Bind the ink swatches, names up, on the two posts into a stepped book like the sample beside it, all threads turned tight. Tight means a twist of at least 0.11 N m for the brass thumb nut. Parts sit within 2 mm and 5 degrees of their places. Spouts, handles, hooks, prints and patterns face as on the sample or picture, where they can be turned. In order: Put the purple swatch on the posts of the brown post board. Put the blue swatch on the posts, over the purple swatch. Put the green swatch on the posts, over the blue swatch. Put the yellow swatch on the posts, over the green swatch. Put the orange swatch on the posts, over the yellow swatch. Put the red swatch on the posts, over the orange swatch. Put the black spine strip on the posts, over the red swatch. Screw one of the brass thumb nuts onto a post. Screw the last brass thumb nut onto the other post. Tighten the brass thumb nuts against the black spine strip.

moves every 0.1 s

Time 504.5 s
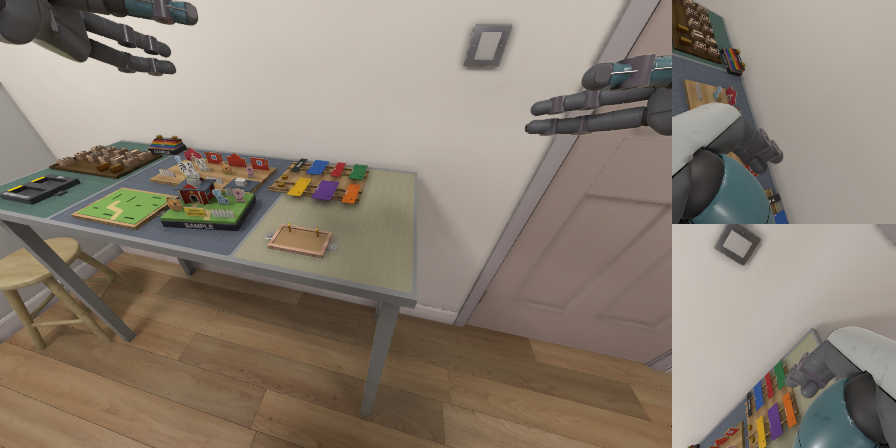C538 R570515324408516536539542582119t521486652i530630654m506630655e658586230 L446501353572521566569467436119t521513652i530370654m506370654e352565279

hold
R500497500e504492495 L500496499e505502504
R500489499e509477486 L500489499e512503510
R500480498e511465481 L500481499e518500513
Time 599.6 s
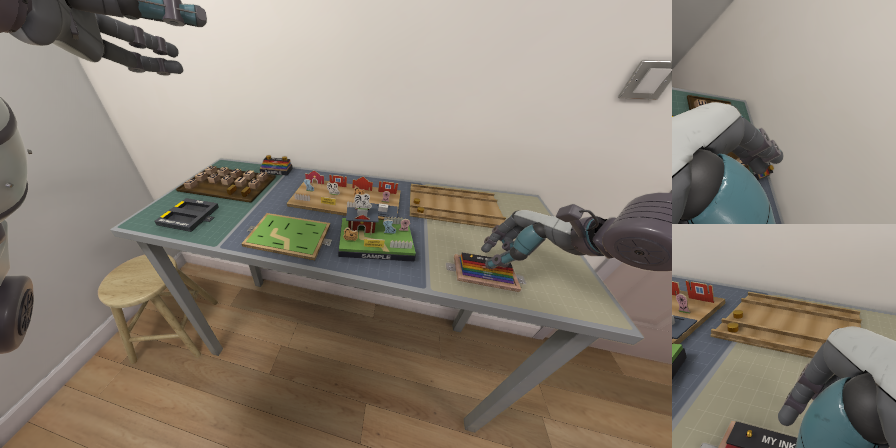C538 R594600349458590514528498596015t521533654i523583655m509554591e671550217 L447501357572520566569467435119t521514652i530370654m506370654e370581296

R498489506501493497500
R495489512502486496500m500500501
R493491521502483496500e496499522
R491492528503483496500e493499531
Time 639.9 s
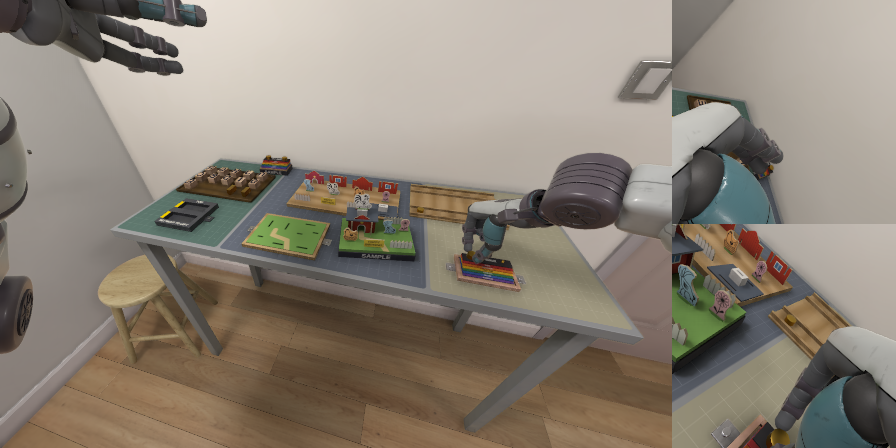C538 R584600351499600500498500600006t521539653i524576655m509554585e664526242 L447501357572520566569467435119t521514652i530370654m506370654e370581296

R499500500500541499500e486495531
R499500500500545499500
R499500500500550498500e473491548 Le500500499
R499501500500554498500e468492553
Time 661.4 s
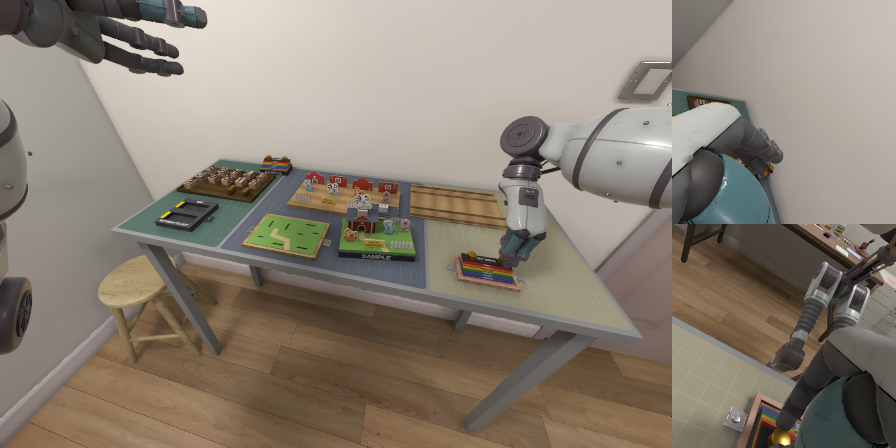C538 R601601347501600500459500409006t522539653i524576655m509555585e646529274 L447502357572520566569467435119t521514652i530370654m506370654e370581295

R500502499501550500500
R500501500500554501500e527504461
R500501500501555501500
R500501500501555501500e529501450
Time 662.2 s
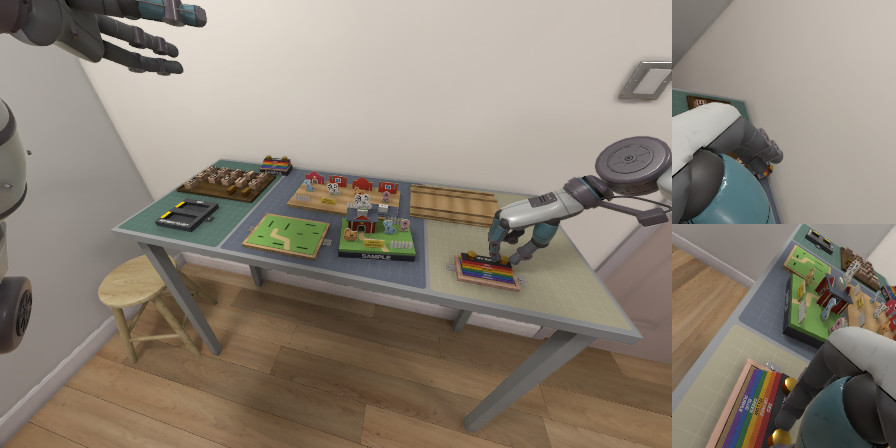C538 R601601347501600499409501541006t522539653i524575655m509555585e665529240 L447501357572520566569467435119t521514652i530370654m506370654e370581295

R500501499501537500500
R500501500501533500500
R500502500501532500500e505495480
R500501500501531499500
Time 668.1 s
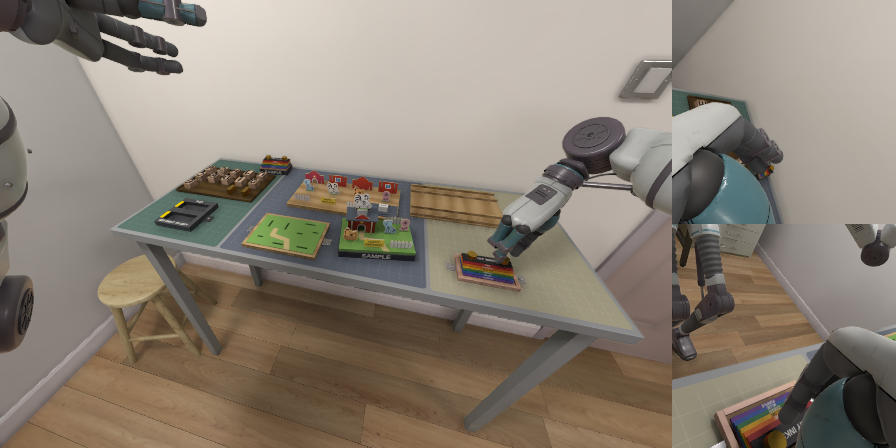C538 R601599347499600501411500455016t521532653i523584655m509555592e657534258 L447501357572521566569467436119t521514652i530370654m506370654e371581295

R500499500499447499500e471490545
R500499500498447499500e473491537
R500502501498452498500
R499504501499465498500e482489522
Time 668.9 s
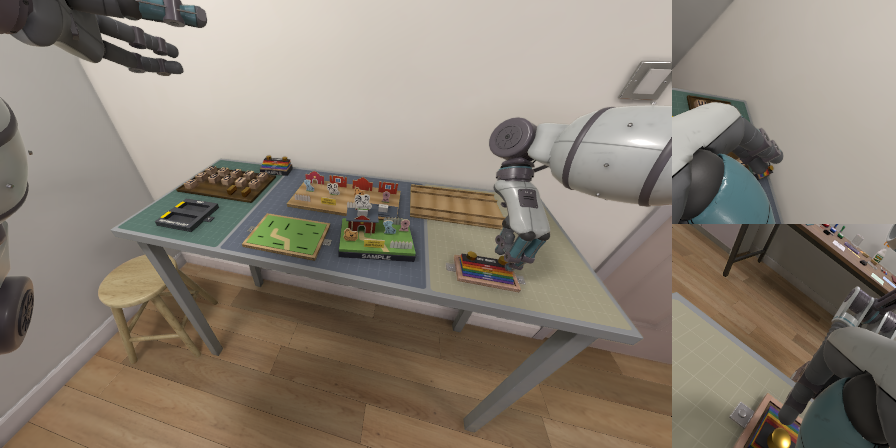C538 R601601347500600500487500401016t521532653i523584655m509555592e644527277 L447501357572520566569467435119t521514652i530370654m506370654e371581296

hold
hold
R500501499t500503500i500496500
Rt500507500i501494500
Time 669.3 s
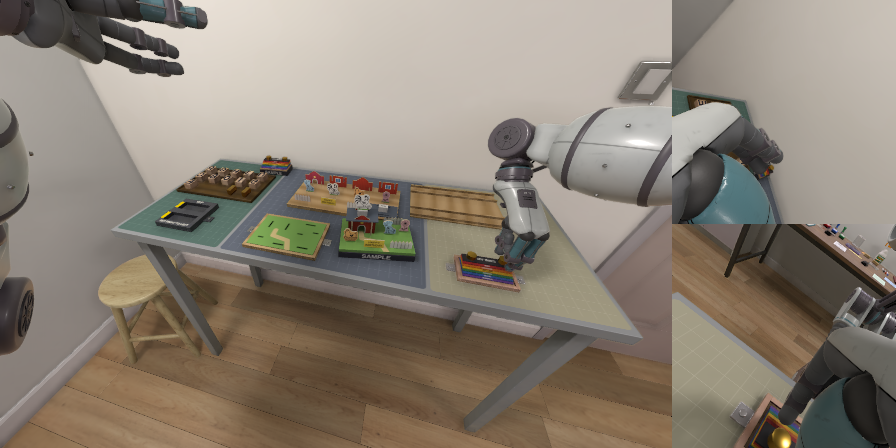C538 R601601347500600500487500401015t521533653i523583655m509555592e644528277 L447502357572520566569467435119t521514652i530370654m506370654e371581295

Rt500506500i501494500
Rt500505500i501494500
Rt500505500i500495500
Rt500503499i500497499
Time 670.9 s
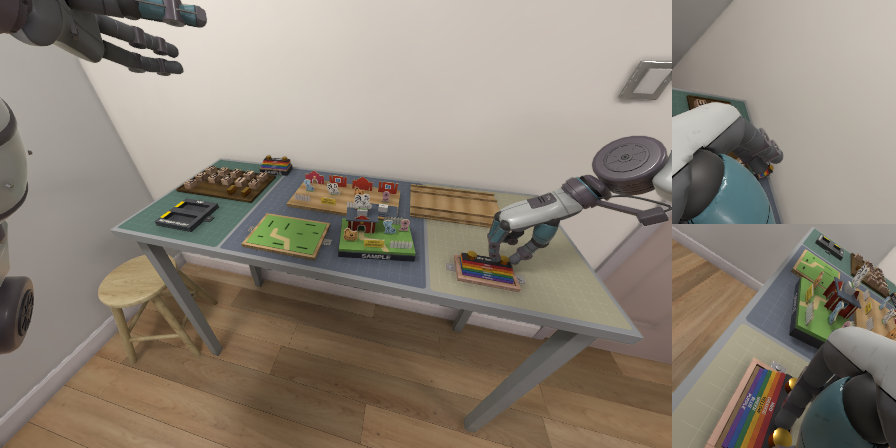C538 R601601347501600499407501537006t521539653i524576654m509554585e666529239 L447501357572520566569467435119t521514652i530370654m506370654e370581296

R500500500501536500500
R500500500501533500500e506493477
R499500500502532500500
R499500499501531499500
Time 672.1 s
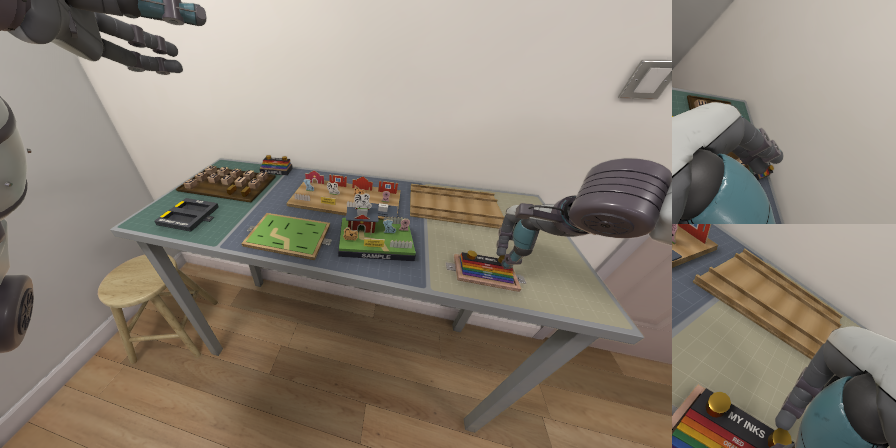C538 R601600347499600499532501595006t521539653i524576655m509554584e667527234 L447501357572521566569467436119t521514652i530370654m506370654e370580296

R500499500500548498500e481488547
R499500500500553498500
R499500500499555497500e471490558
R499500500498554497500
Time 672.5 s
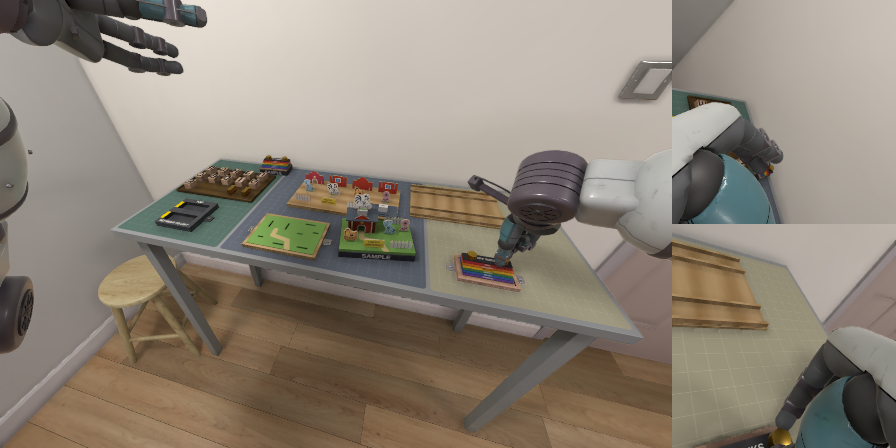C538 R601601347498600501589501546006t521539653i524576655m509554584e658523255 L447501357572521567569467436119t521514652i530370654m506370654e371581296

R499499501499547497500e473498545
R499500500499537498500e476488533
R500499499499521498500
R500499499498508499500
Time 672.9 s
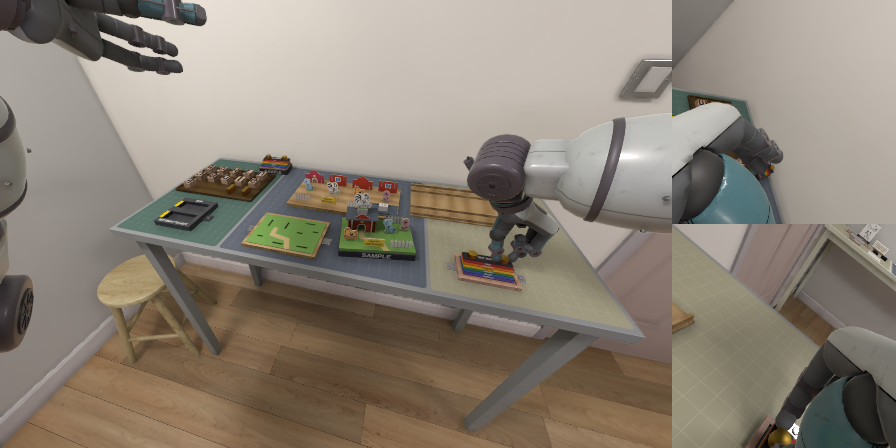C538 R601600347500600501600500493006t522539653i524577655m509554584e649519268 L447501357572521566569467436119t521514652i530370654m506370654e371580296

hold
hold
hold
Rt501502499i500498499
Rt500501500i500499500
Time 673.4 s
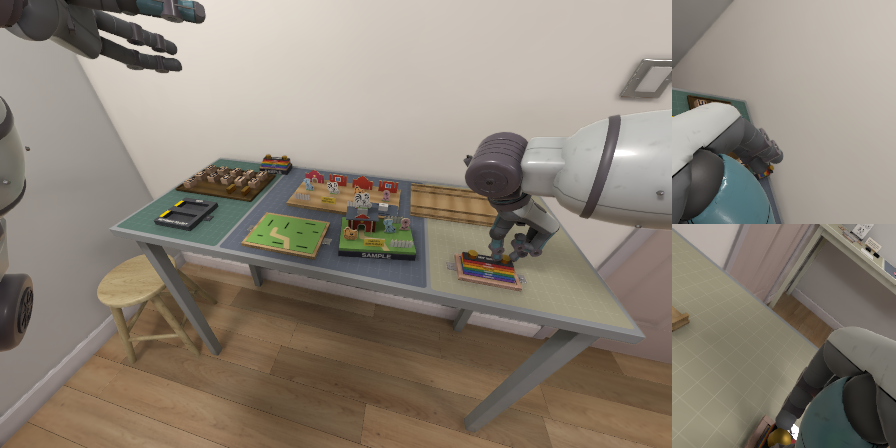C538 R601600347500600500600500491006t522539653i524577655m509554584e649519269 L447500357572520566569467435119t521514652i530370654m506370654e371580296

Rt500499500i500501500
hold
Rt500499500i500501500
Rt500499500i500501500
Rt500497500i499503500
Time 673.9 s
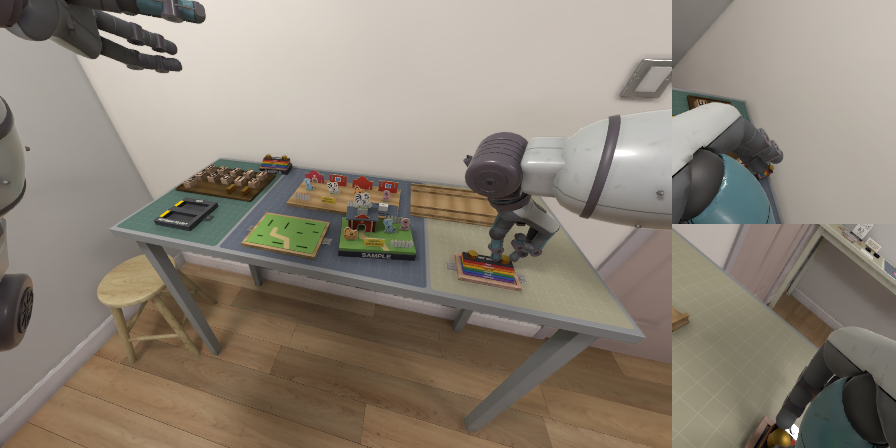C538 R601600347500600500600500491008t521538653i524578655m509554584e649519269 L447500357572520566569467435119t521514652i530370654m506370654e371580296

Rt500495500i499505500m500500503
Rm500501504
Rm500501504
Rm500500503
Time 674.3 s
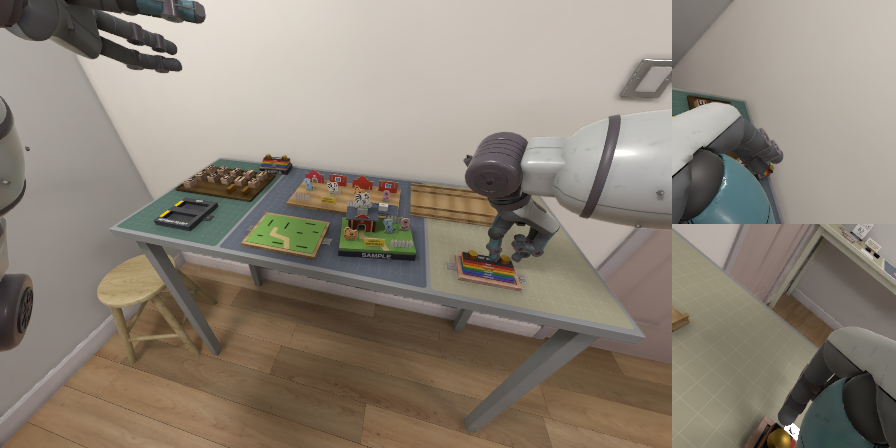C538 R601600347500600500600500492016t521533653i523583655m509555588e649519269 L447500357572520566569467435119t521514652i530370654m506370654e371580296

Rm500500503
R500499500500498500500m500500503
R500495500500491500500e503493494
R500491500500482500500m500500502e508490486
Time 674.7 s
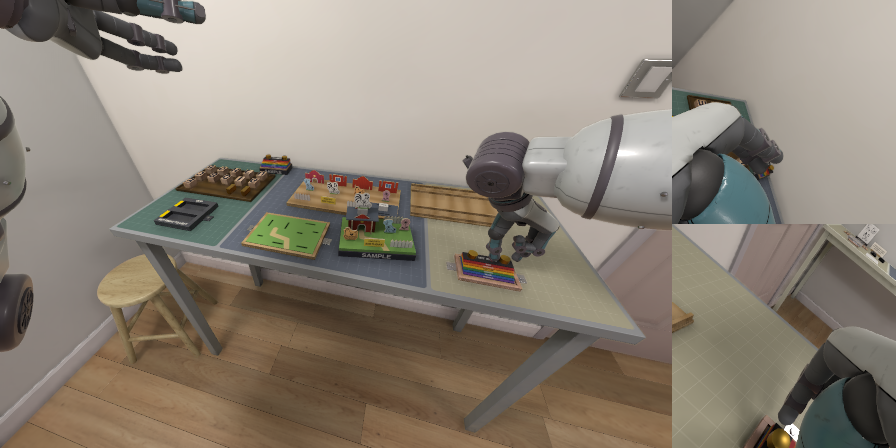C538 R601599347500600499600500497016t521533653i523583655m509555591e649519267 L447501357572521566569467435119t521514652i530370654m506370654e371580296

R500493500500467500500e517496474
R501499499500454501500e525501460
R501500500501448501500m500500501
R500501499501447501500e529511446
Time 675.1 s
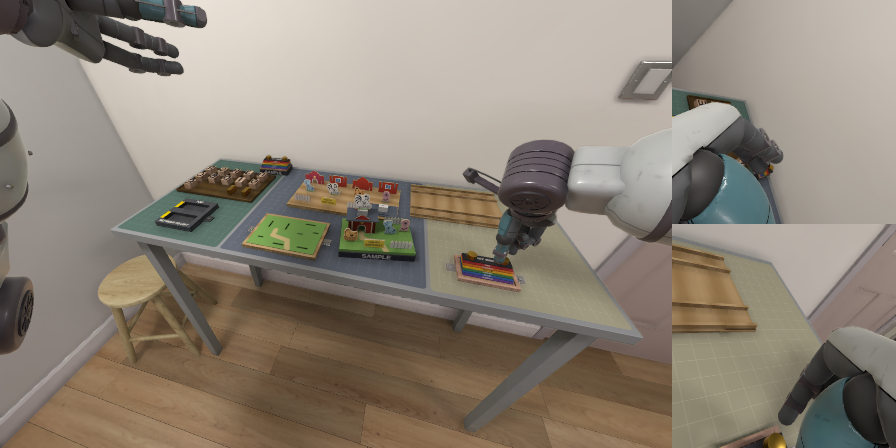C538 R601598347501600499583500556016t521533653i523583655m509555592e658519253 L447501357572520566569467435119t521514652i530370654m506370654e371581295

R500500500501449502500
R500500500500451502500e521514451
R501500500501456502500
R501500500501460502500e511508467
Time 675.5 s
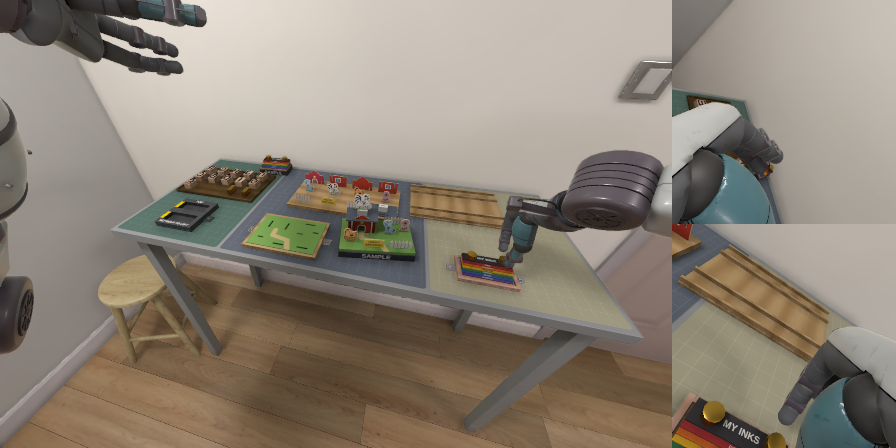C538 R601598347501600499525501597016t521533653i523583655m509555593e667524234 L447501357572520566569467435119t521514652i530370654m506370654e370581296

R501501500500462502500
R500500500500465502500
R500500500500468502500
R501500500500469502500e501501496
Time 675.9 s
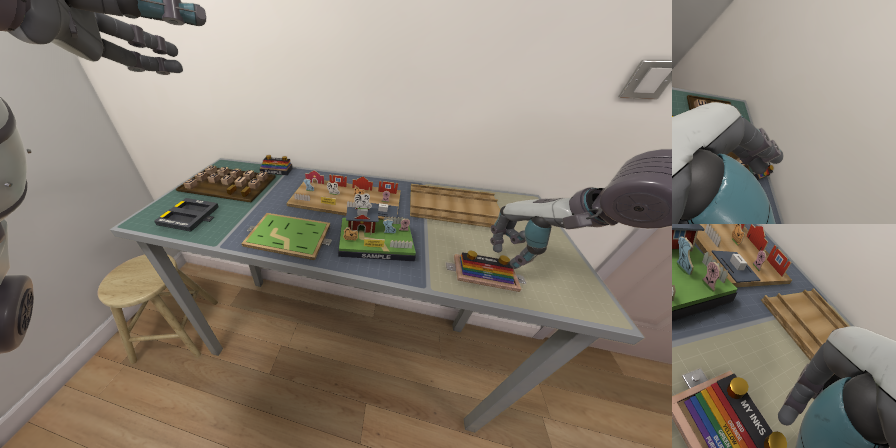C538 R601598347502600499472501596016t521533653i523583655m509555593e669526227 L447501357572520566569467435119t521514652i530370654m506370654e370580296

R501500501500469502500
R500500501500469502500e500512506
R499500501500469502500e500520510
R500501500499468502500
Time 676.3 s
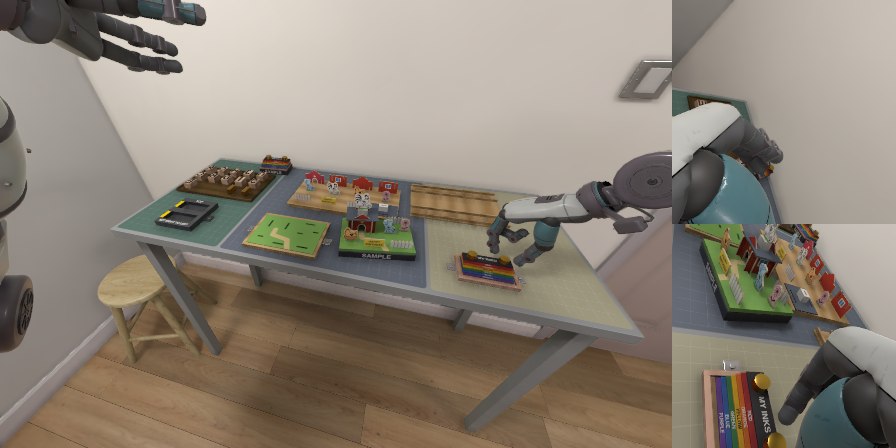C538 R601598347501600501432500573016t521533653i523583655m509555593e669530229 L447501357572520566569467435119t521514652i530370654m506370654e371580296

R501500500499465501500
R500500500499462501500
R499501500499457501500
R499501501499452501500e483502545
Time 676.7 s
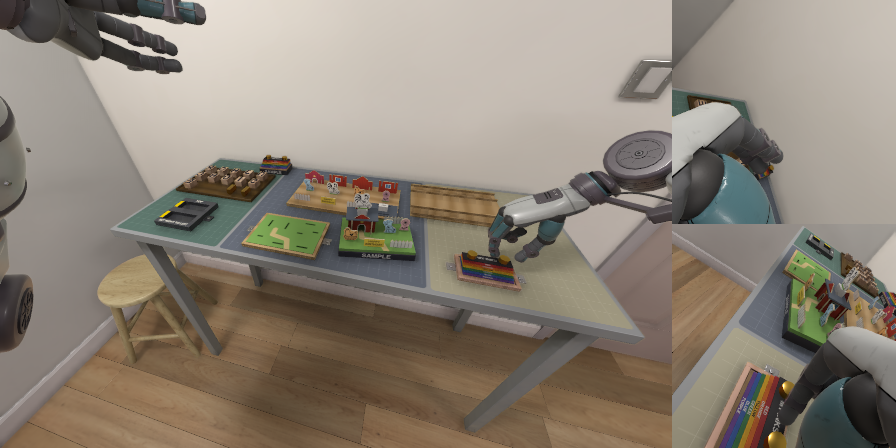C538 R601598347500600501403500524016t521533653i523583655m509555593e666533240 L447501357572520566569467436119t521514652i530370654m506370654e371580296

R500500501498448500500
R500500500498447500500e475500551
R499500500498447500500e473496548
R499500501499447499500e471492547
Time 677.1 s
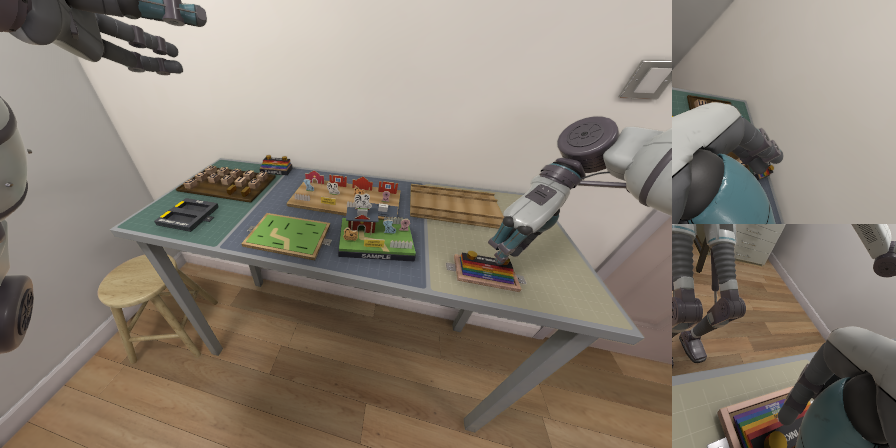C538 R601599347499600501414500448016t521533653i523583655m509555593e656534260 L447501357572521566569467436119t521514652i530370654m506370654e370581295

R499499501499447499500e472492541
R499500500498448498500e474494535
R500502500499456498500e479492527
R500506500499470498500e485487517
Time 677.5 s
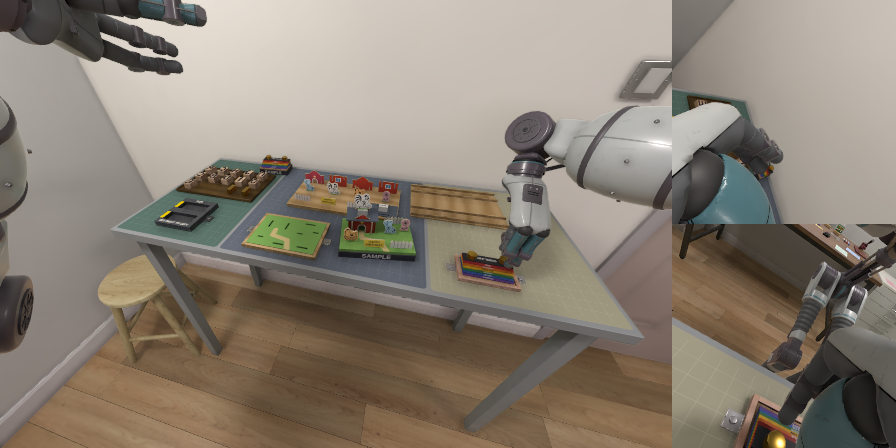C538 R601599347499600501472500404016t521533653i523583655m509555593e646530274 L447501357572521566569467436119t521514652i530370654m506370654e371581295

R500506499499484499500e491487509
R500503500499494499500e495494505
hold
hold
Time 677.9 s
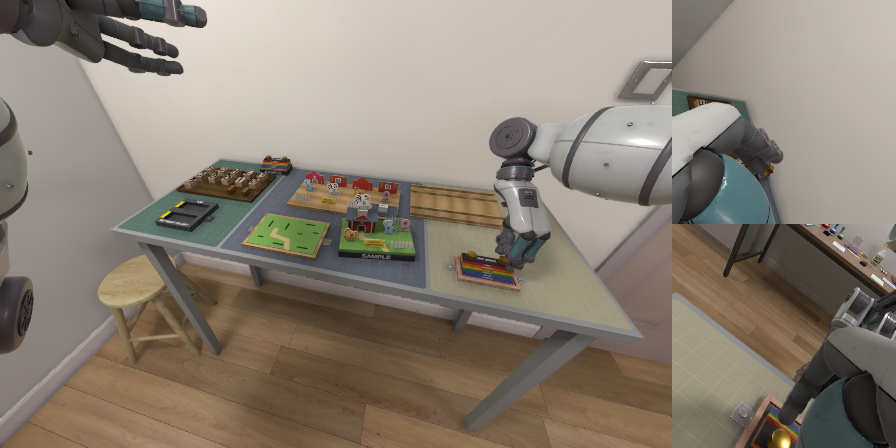C538 R601601347500600500486500401016t521533653i523583655m509555593e644528277 L447501357572520566569467435119t521514652i530370654m506370654e370581296

Rt500501500i500498500
Rt500504500i500495500
Rt500508500i500494500
Rt500505500i501494500
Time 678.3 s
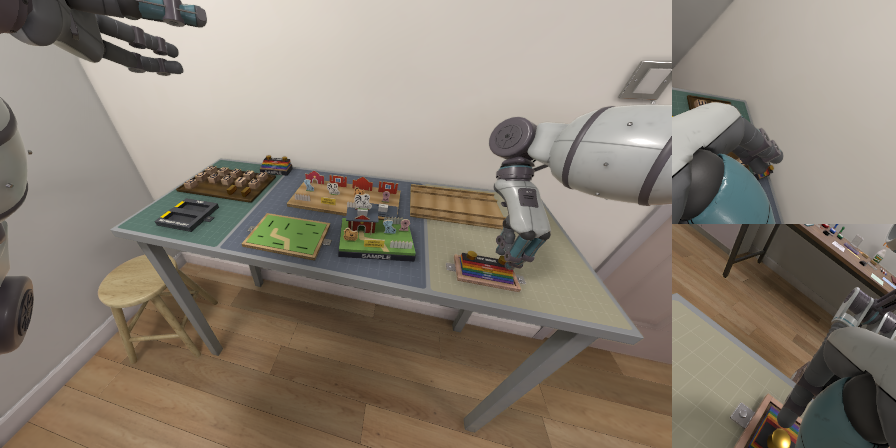C538 R601601347500600500486500401010t521536653i523579655m509555593e644528277 L447501357572520566569467435119t521514652i530370654m506370654e371581296

Rt500505500i501494500
Rt500501499i500498499
Rt500504498i500496498m500500498
R500501500500508500500t500504499m500499496
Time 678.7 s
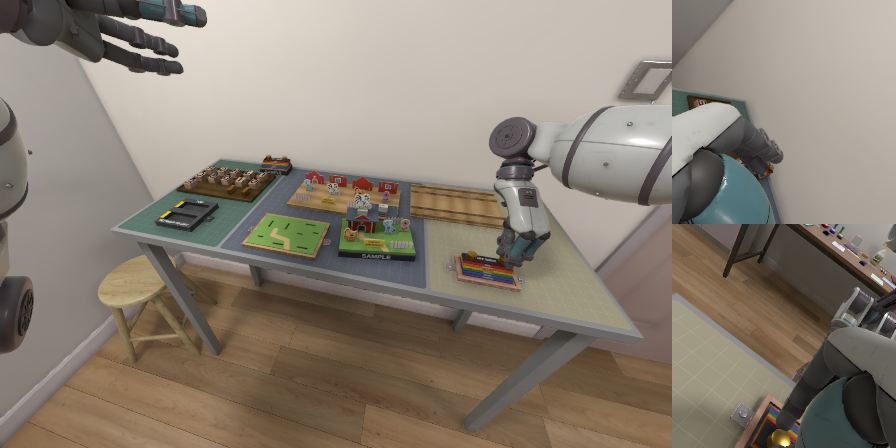C538 R601601347500600500486500401007t521539653i524576655m509555592e644528277 L447501357572520566569467435119t521514652i530370654m506370654e370581296

R500501500500522500500i501496499
R500501500501536500500t501504499m500500496e514502483
R501501499501547500500m500500496
R501500499500553500500t501504499e525503466
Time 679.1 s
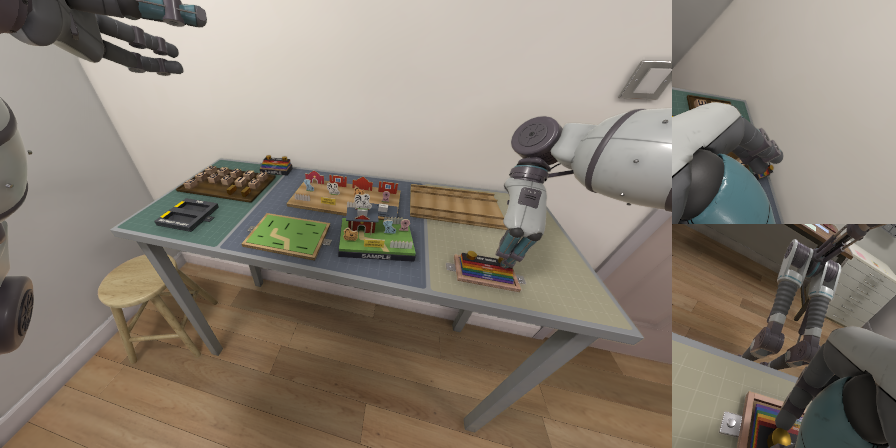C538 R601601347501600500441501420006t521539653i524576655m509554587e649529270 L447501357572520566569467435119t521514652i530370654m506370654e371581295

R500501500500555501500
R500500500501555501500m500500498e529501452
R501500499501555500500
R500500499501553500500
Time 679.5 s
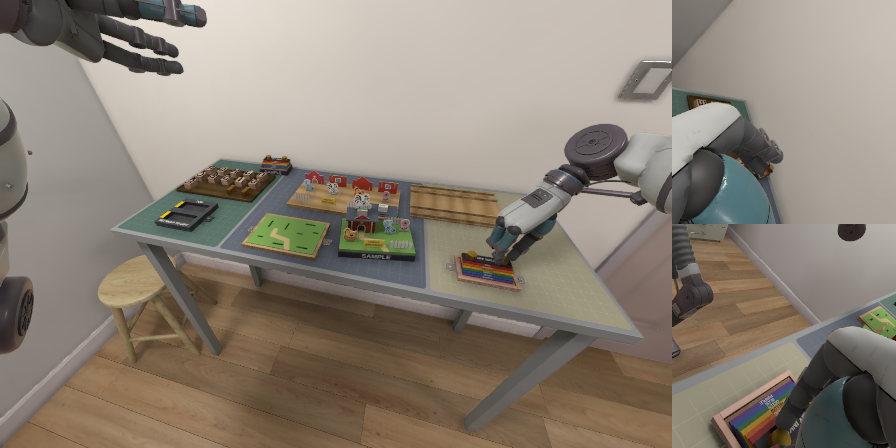C538 R601601347502600499401502489006t521539653i524576655m509554585e660529251 L447501357572520566569467435119t521514652i530370654m506370654e370581295

R500501500502550501500e520499452 Le499500500
R500501500502546501500
R500500500502539501500
R500500500502534500500e508494472
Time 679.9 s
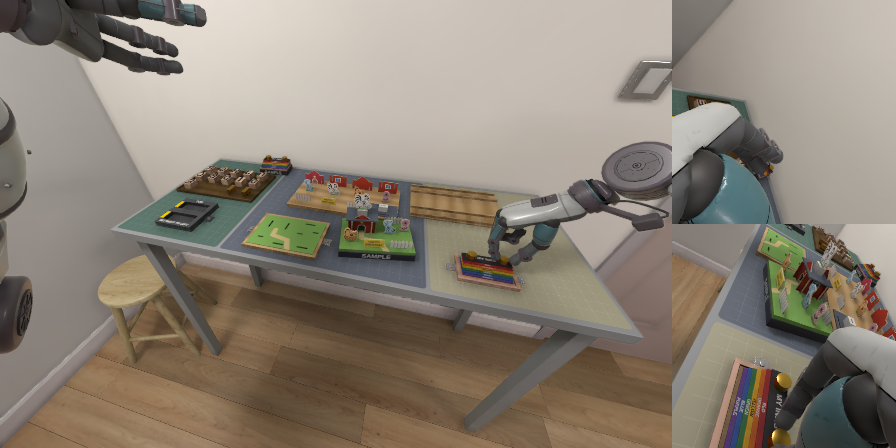C538 R601601347500600499416501554006t521539653i524576655m509554584e667529235 L447501357572520566569467435119t521514652i530370654m506370654e370581296

R500501499501533500500
R500501499501532500500
R500501500501530499500
R499501500501529499500e502506494
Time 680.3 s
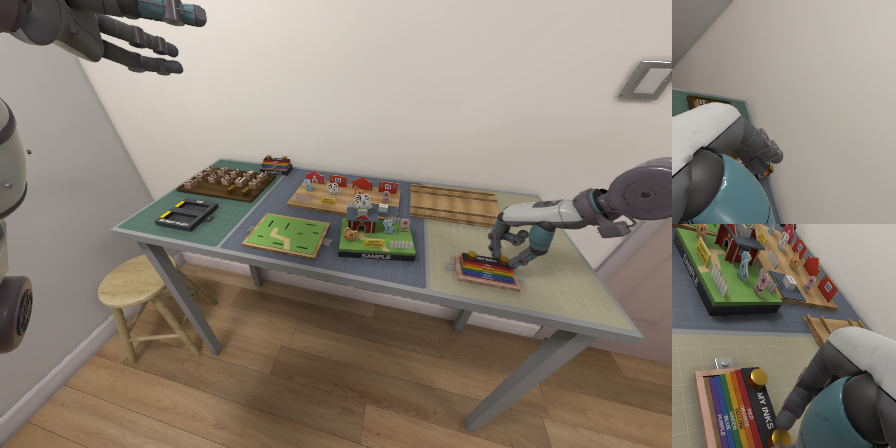C538 R601601347500600499451501587006t521539653i524576655m509554584e669526228 L447501357572520566569467435119t521514652i530370654m506370654e370581296

R499500500501530499500
R500500500501532499500
R500500500501533499500
R500500500501533499500
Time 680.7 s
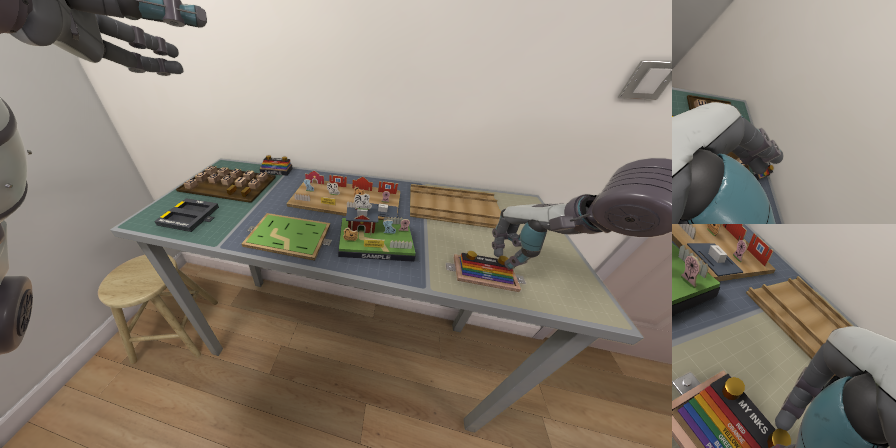C538 R601601347499600499496501600006t521539653i524576655m509554584e669528228 L447501357572520566569467435119t521514652i530370654m506370654e370581295

R500500500500537498500
R500500501500541498500e489491533
R499500501500545498500
R499500500500550498500t503504499e479487550
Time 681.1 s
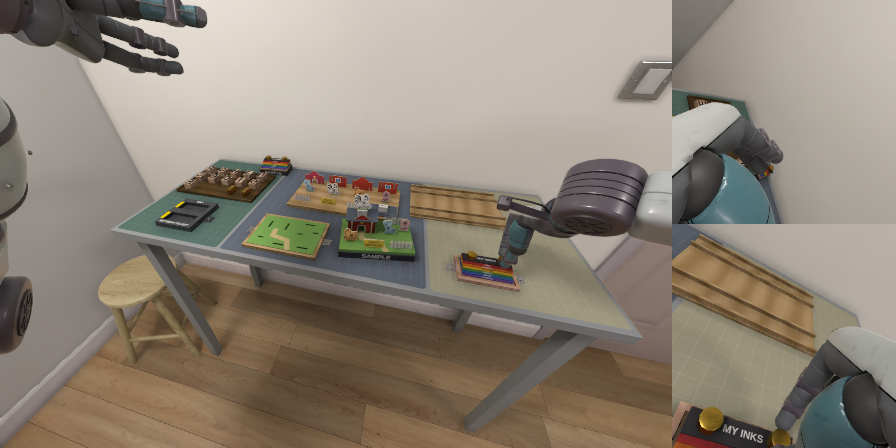C538 R601601347498600500553501585006t521539653i524576655m509554584e665526240 L447501357572520566569467436119t521514652i530370654m506370654e370581295

R500500500499554498500
R500499500499555497500e470491557
R499499500499552497500
R499499500498543497500e473495542
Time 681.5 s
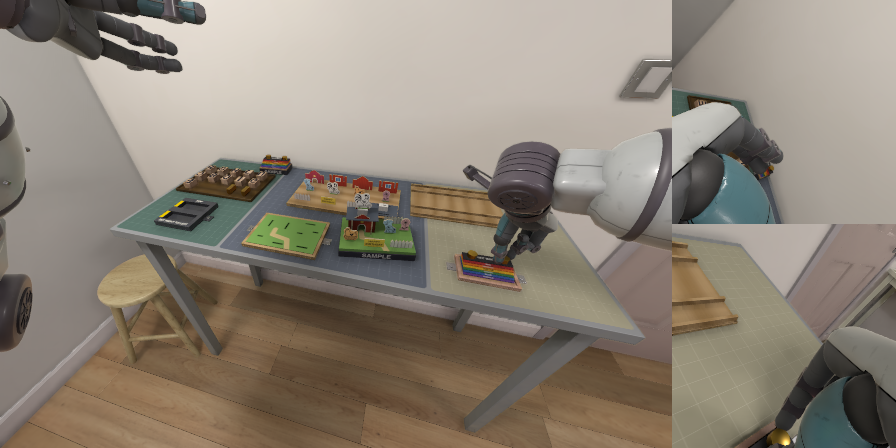C538 R601600347498600501598501520006t523539653i524576655m509554584e654522261 L447501357572521567569467436119t521514652i530370654m506370654e370580296

R500500500498531498500e478486529
R500499500499516498500
hold
Rt500504499i500496499
